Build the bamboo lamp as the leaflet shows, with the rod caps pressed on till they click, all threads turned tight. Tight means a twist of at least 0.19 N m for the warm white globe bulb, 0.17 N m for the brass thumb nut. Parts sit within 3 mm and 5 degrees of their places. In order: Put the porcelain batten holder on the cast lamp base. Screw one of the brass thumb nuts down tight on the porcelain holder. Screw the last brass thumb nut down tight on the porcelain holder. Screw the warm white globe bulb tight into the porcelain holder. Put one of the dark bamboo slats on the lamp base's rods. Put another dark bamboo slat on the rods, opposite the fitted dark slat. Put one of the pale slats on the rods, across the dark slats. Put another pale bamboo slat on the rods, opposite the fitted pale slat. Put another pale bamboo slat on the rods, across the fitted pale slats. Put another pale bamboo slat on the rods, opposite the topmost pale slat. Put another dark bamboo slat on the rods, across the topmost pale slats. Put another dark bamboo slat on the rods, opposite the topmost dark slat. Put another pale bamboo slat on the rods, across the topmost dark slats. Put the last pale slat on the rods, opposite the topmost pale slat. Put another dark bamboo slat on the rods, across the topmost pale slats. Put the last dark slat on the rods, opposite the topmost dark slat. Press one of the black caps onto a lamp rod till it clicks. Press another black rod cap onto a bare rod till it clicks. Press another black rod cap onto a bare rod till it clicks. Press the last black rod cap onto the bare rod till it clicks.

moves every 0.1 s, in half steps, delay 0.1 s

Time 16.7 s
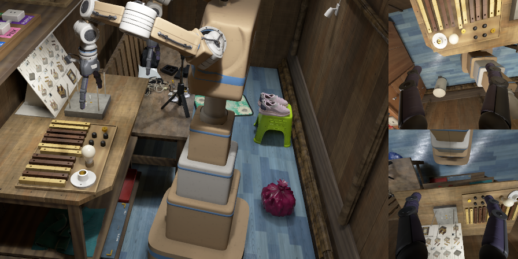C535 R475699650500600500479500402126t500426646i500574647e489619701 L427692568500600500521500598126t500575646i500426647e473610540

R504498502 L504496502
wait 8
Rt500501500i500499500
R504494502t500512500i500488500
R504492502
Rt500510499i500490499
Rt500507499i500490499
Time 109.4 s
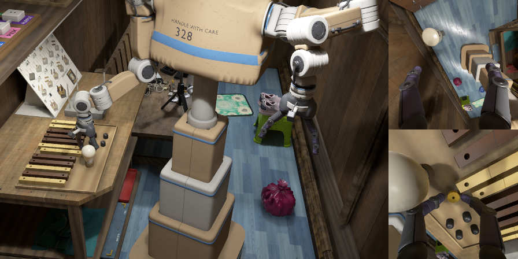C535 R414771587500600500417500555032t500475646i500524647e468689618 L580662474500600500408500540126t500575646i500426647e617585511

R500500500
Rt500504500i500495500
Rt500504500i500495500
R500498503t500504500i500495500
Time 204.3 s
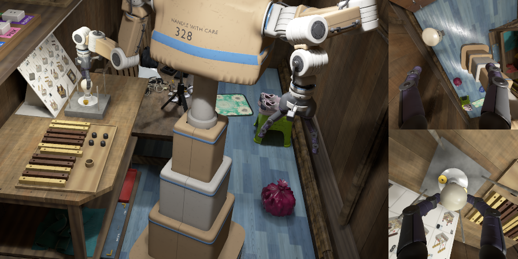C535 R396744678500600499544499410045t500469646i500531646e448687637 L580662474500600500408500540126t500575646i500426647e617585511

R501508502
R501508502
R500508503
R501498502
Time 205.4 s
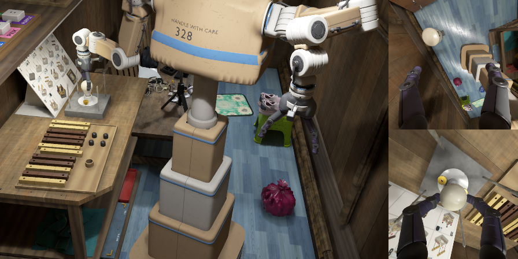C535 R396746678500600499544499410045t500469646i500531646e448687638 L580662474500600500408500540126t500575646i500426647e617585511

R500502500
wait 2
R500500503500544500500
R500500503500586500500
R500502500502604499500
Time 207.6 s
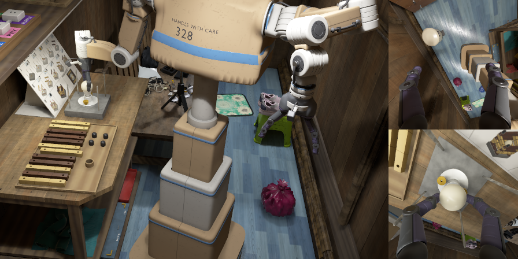C535 R396746678500600500468500595045t500468646i500530646e447686643 L580662474500600500408500540126t500575646i500426647e617585511

R494498499498606501500
R494498499500608500500e482494506
R496498501499604498500e491496504
R496498501497604500500e494498502
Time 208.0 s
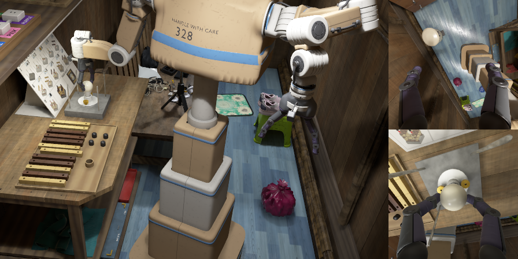C535 R396746678500600501543499591045t500469646i500531646e444685644 L580662474500600500408500540126t500575646i500426647e617585511

R497498502498606501500e496498501
R497498502498608501500e497500500
R497498502498608501500e499500498
R497496502498606501500e500500497
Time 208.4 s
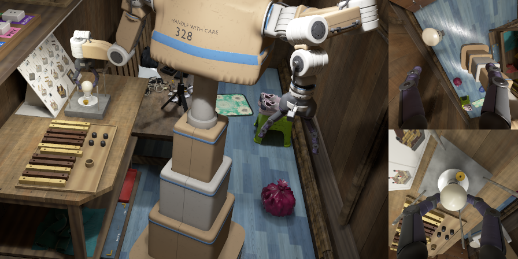C535 R396746678501600500593500536045t500469646i500531646e443685644 L580662474500600500408500540126t500575646i500426647e617585511

R497496502500606500500e499498498
R497496502500606500500e499500498
R498496501501598502500
R500496503501562502500e500500497
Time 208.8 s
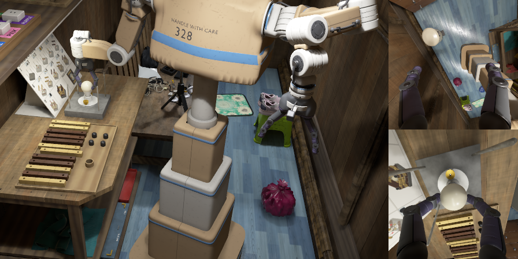C535 R396746678501600500588499453045t500469646i500531647e443685644 L580662474500600500408500540126t500575646i500426647e617585511

hold
R500496503500504503500
hold
hold
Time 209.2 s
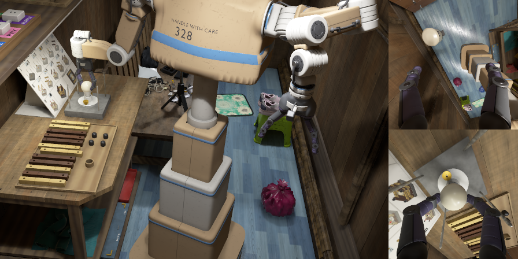C535 R396747678500600499583499444045t500469646i500531647e443685644 L580662474500600500408500540126t500575646i500426647e617585511

R500496503500500500500t500513496i500480495
Rt500504499i500493499
Rt500499500i500501500
Rt500497500i500503500
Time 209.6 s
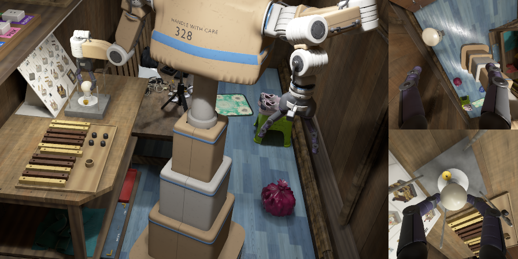C535 R396746678501600499583499444047t500469646i500532647e443684644 L580662474500600500408500540126t500575646i500426647e617585511

Rt500495500i500504500
Rt500493500i500505500
Rt500495500
Rt500498500i500502500
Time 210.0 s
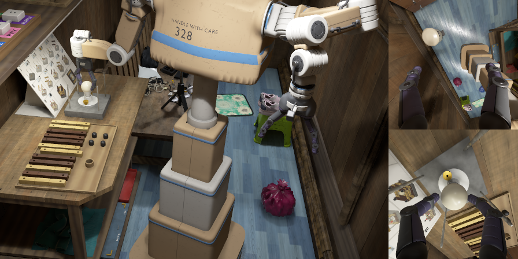C535 R395746678500600499583499444058t500462646i500537647e443684644 L580662474500600500408500540126t500575646i500426647e617585511

hold
R503500500
R503502500
hold
hold
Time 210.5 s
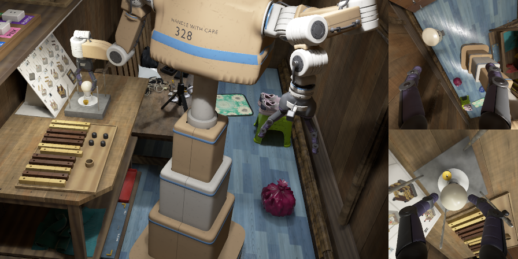C535 R396747678500600499583499444060t500461646i500538647e443685644 L580662474500600500408500540126t500575646i500426647e617585511

hold
R501498502500458500500
R501498502500416500500
R501498502500396500500
R501498502500396503500
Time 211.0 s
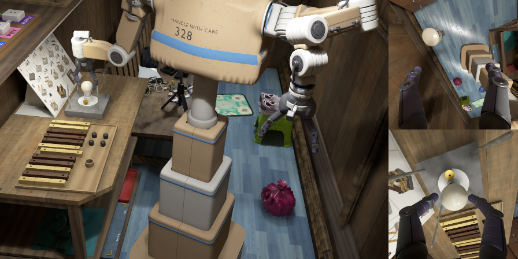C535 R396747678501600499596499471060t500461646i500538647e444685643 L580662474500600500408500540126t500575646i500426647e617585511

R501498502500396503500
R501498502500398503500
R501498502498400501500
R503498500498398501500
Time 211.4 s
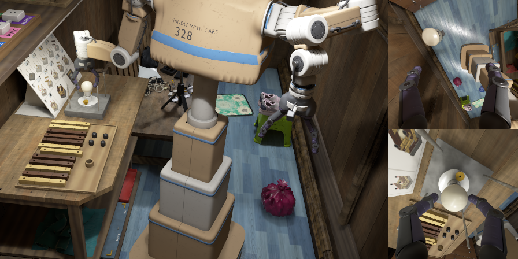C535 R395747678501600500590500545060t500461646i500538647e447686641 L580662474500600500408500540126t500575646i500426647e617585511

R501498502500396503500
R501498502500398503500
R501500502498398501500
R501498502498398501500
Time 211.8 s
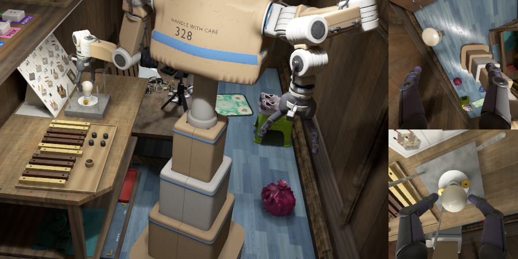C535 R395747678500600499535500594060t500461646i500538647e449687640 L580662474500600500408500540126t500575646i500426647e617585511

R501498502500400503500
R501498502500398503500
R501498502500398500500
R501498502500398500500
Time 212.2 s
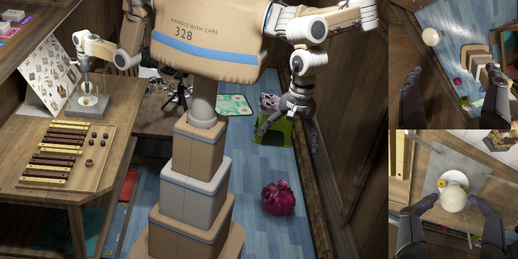C535 R396747678500600499462501592060t500461646i500538647e450687638 L580662474500600500408500540126t500575646i500426647e617585511

R501498502498398501500
R501498502498398501500
R501498502498398501500
R501498502498398501500
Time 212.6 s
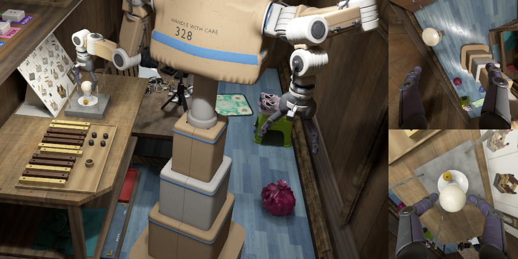C535 R396747678500600500409501541060t500461646i500538647e449687638 L580662474500600500408500540126t500575646i500426647e617585511

R501498502498398501500
R501498502500398500500
R501498502500398500500
R500498503498400501500
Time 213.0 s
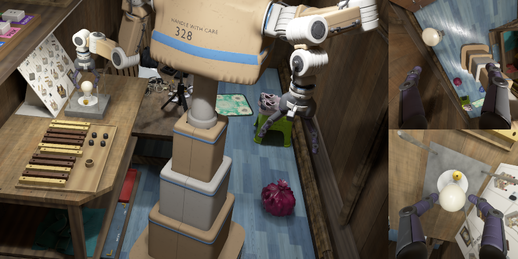C535 R396747678500600500406500467060t500461646i500538647e448687639 L580662474500600500408500540126t500575646i500426647e617585511

R500498503498398501500
R501498502498398501500e482494516
R501498502500398500500
R501498502500398500500
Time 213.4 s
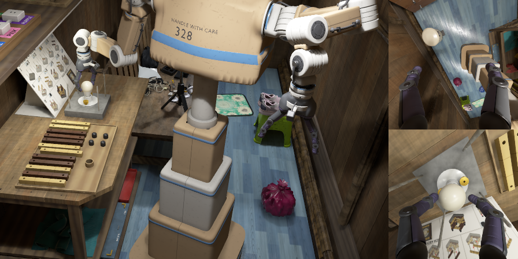C535 R395747678500600500453500412060t500461646i500538647e445686641 L580662474500600500408500540126t500575646i500426647e617585511

R501498502498396501500
R501498502498398501500e492498506
R501498502500400500500e499500498
R503498500500404500500e499500498
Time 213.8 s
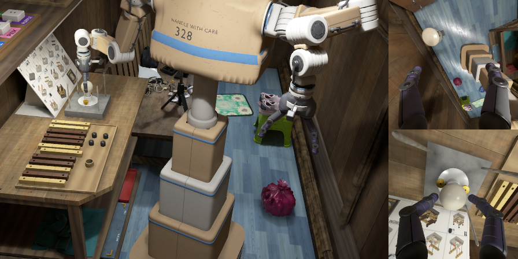C535 R395747678500600500526500403060t500461646i500538647e443685644 L580662474500600500408500540126t500575646i500426647e617585511

R501498502500440500500
R501498502500476500500
hold
Rt500505500i500495500
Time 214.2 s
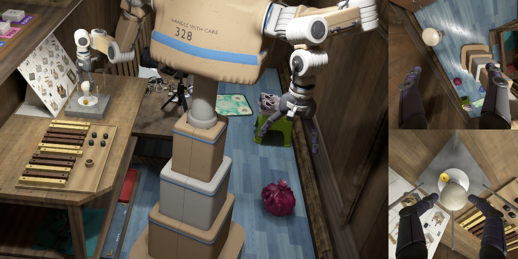C535 R395747678500600500567500425060t500461646i500538647e442684644 L580662474500600500408500540126t500575646i500426647e617585511

hold
Rt500505500i500495500
Rt500505500i500495500
Rt500505500i500495500
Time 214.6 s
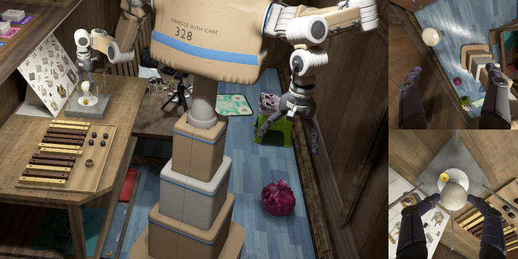C535 R395747678500600500566500425047t500468646i500532647e442684644 L580662474500600500408500540126t500575646i500426647e617585511

Rt500503499i500495499
Rt500509498i500485497
Rt500516496i500476493
Rt500517495i500475492
Rt500518495i500474492
hold
hold
hold
R502500503
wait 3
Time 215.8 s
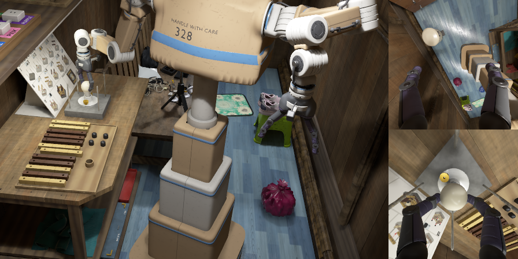C535 R395747678500600500566500425046t500469646i500532646e443684645 L580662474500600500408500540126t500575646i500426647e617585511

R501498502500540500500
R501498502500580500500
R501498502500598500500
R503498500500598500500
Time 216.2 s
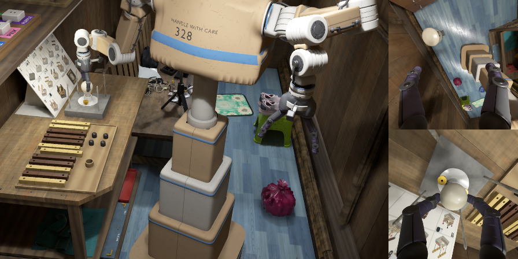C535 R395747678500600500535499406046t500469646i500532646e443685643 L580662474500600500408500540126t500575646i500426647e617585511

R503498500500598500500
R503498500500598500500
R503498498500596500500
R503498498500598500500
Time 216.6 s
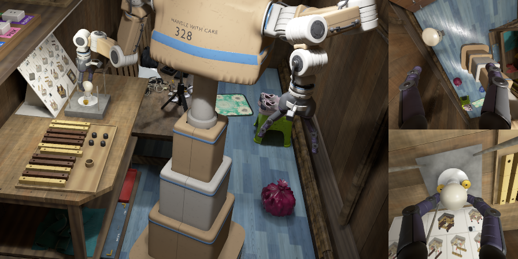C535 R395747679500600500465500406046t500469646i500531646e446686640 L580662474500600500408500540126t500575646i500426647e617585511

R502498496499598498500
R500498497499596498500
R500498497500598500500
R502498496500596500500
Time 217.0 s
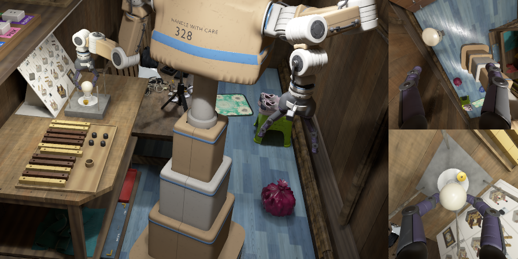C535 R396747679501600499412500453046t500468646i500530646e448687639 L580662474500600500408500540126t500575646i500426647e617585511

R499498496500600500500
R499498496500600500500
R499496496500596500500
R497496495500594500500
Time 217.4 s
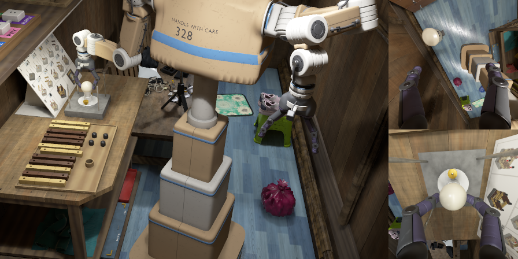C535 R396747679500600499403500523046t500468646i500531646e450687638 L580662474500600500408500540126t500575646i500426647e617585511

R497496495500570500500
R497496495500544500500
R495496496500532500500
R495496496500530500500
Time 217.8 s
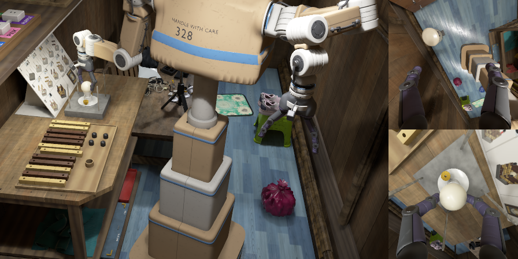C535 R396747679500600499425501566046t500468646i500531646e450688639 L580662474500600500408500540126t500575646i500426647e617585511

R495496496500530500500
R495496496500528500500
R495496496500528500500
R493496497498528501500
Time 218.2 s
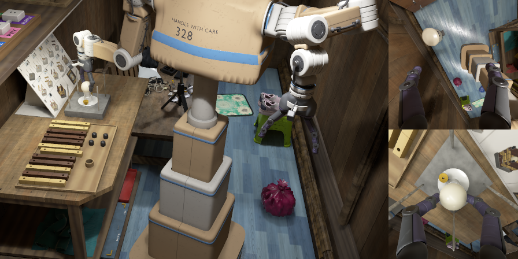C535 R396747679501600500439501580046t500468646i500531646e450687639 L580662474500600500408500540126t500575646i500426647e617585511

R493496497498528501500
R493496497500528500500
R493496497500530500500
R493496497500528500500
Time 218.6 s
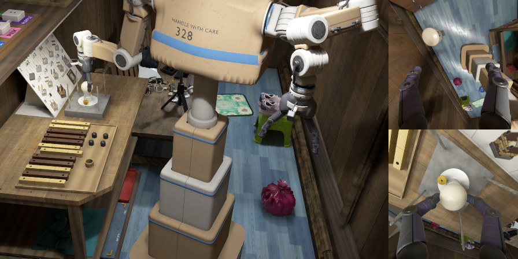C535 R397747678501600499458501591046t500468646i500531646e450687639 L580662474500600500408500540126t500575646i500426647e617585511

R492496499500522500500
R493496500500514500500
R501498502500494500500
hold
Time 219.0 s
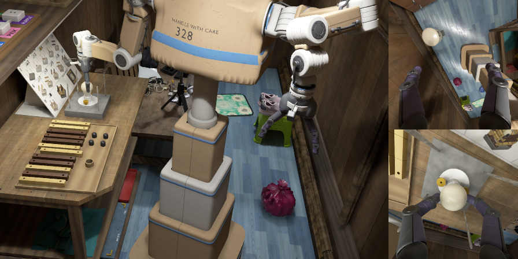C535 R396747678501600500470501595046t500468646i500531646e450687640 L580662474500600500408500540126t500575646i500426647e617585511

hold
hold
hold
R498498501500504500500
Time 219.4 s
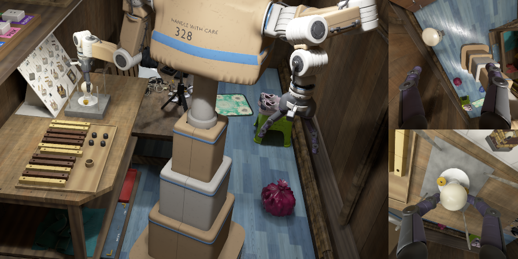C535 R397747678501600500467501594046t500468646i500532646e450687640 L580662474500600500408500540126t500575646i500426647e617585511

R498498501500506500500
hold
hold
R501498502500504500500
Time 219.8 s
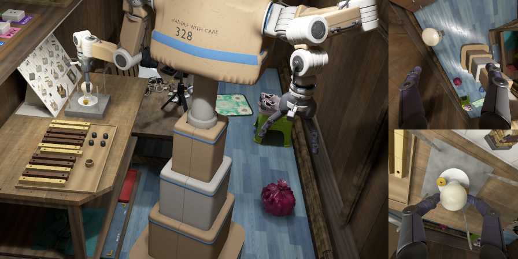C535 R397747678501600500469501595046t500468646i500532646e450687640 L580662474500600500408500540126t500575646i500426647e617585511

R501498502500508500500
hold
R501498502498504501500
hold
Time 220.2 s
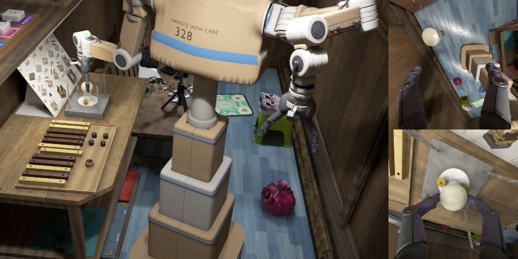C535 R397747678501600499472501596046t500469646i500531646e450687640 L580662474500600500408500540126t500575646i500426647e617585511

R501498502500502500500
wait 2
Rt500514496i500481495
Rt500505499i500493499
Rt500499500i500501500
Rt500497500i500503500
Rt500495500i500504500
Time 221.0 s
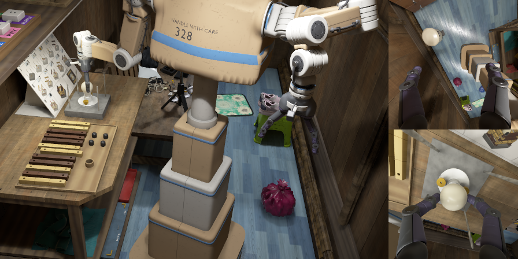C535 R397747678501600499473501596049t500467646i500533647e450687640 L580662474500600500408500540126t500575646i500426647e617585511

Rt500494500i500506500
Ri500504500
Rt500498500
hold
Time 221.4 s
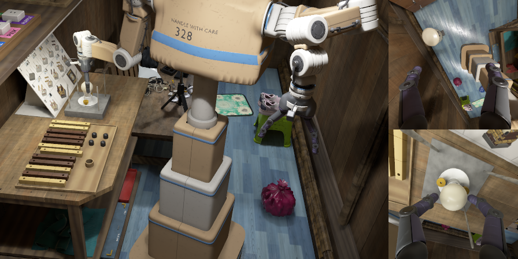C535 R397747678501600499473501596061t500461646i500538647e450687640 L580662474500600500408500540126t500575646i500426647e617585511

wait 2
R501494502
R501490502
R501492502
hold
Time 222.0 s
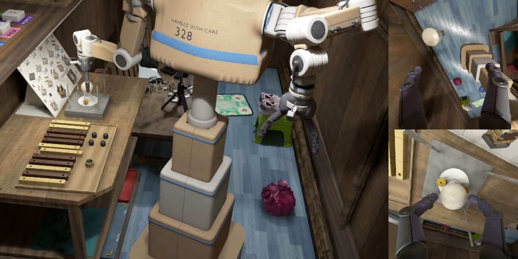C535 R397746678501600499473501596061t500461646i500538647e450687640 L580662474500600500408500540126t500575646i500426647e617585511

hold
R501480502
R499462498t500506500i500494500
R492464481500502500500t500512500i500488500
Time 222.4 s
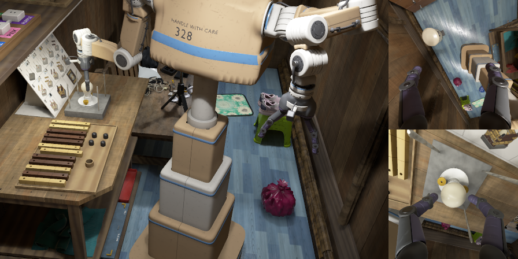C535 R396744678501600500473501596061t500461646i500538647e450687640 L580662474500600500408500540126t500575646i500426647e617585511

R483476458500506500500t500512500i500488500
R475494430500510500500t500512500i500488500
R470514406498514501500t500509500i500498499
R471532393497516500500t500503499i500490498
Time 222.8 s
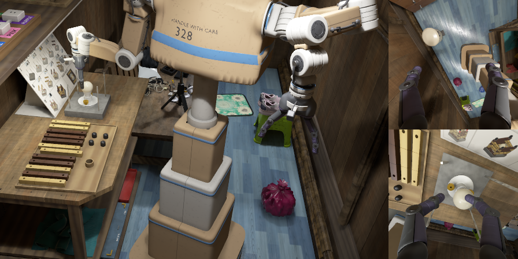C535 R392740667501600501478500598035t500476646i500528647e452687641 L580662474500600500408500540126t500575646i500426647e617585511

R469536394498518501500t500507498i500487497
R468540393498518501500t500506498i500486497
R469542397498516501500t500502501i500498501
R465544399498516501500t500497502i500502502
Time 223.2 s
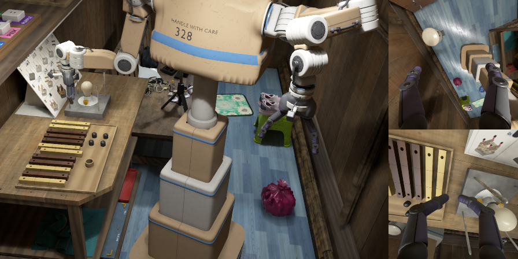C535 R385749644501600500491500600015t500484644i500516644e450688634 L580662474500600500408500540126t500575646i500426647e617585511

R465544402500514503500t500504499i500495499
R470536416500512503500t500501500i500499501
R475526434500510503500t500505498i500494498
R483518456t500498501i500503501
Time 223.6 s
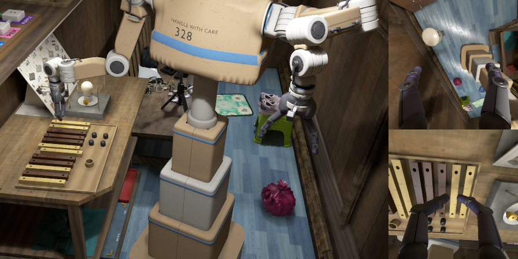C535 R378758625501600500501500600014t500484645i500515646e443686623 L580662474500600500408500540126t500575646i500426647e617585511

R490510473498504501500i500502501
R494506485
R497502492
R499500498
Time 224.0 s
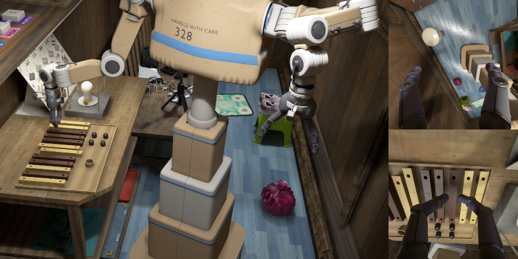C535 R376761619500600500503500600017t500483646i500517646e439684618 L580662474500600500408500540126t500575646i500426647e617585511

hold
hold
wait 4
R502512503
R502528503
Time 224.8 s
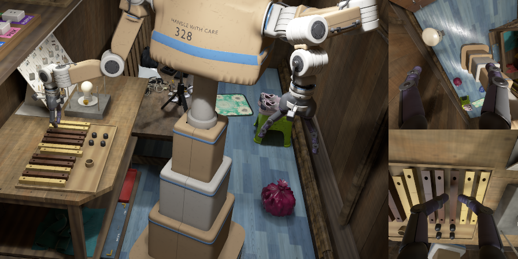C535 R376761619500600500503500600017t500483646i500517646e439684618 L580662474500600500408500540126t500575646i500426647e617585511

R501534502
R501530502
R501524502
R501518502
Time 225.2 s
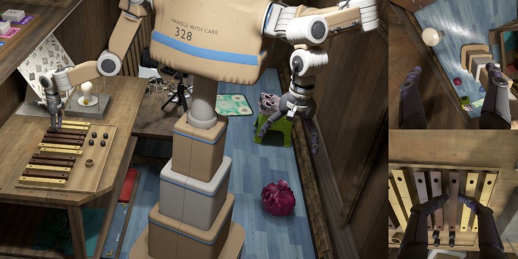C535 R376768619500600500503500600017t500483646i500517646e437683616 L580662474500600500408500540126t500575646i500426647e617585511

R501510502
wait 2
Rt500504499i500494498
R501500502t500513495i500480492
Rt500522490i500469484
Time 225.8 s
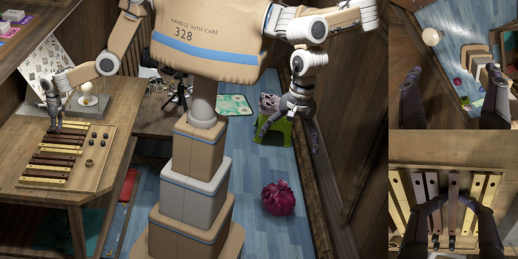C535 R376770619500600500503500600016t500483646i500516646e435683616 L580662474500600500408500540126t500575646i500426647e617585511

Rt500524488i500466481
Rt500524488i500466481
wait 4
R501492502
R501482502
R501466502
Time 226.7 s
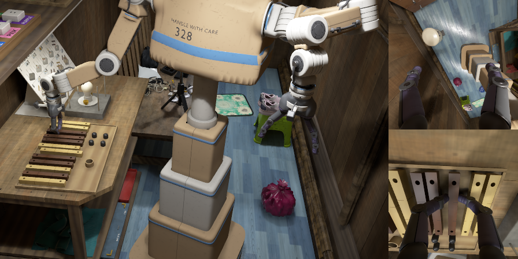C535 R376770619500600500503500600013t500485645i500515646e435683616 L580662474500600500408500540126t500575646i500426647e617585511

R502456503
R503456500
R503464500
R500478500
